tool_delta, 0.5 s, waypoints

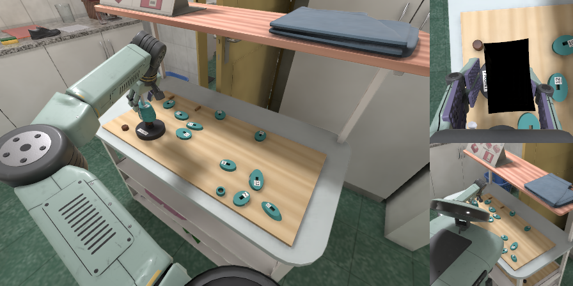R -271 381 626, -40 85 35, 65 -1 76, 60. Base. Head 13 44. Camera 538, 0 69 72, 100 0 0

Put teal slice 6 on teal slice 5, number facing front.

R490502469506500492500 B500500500
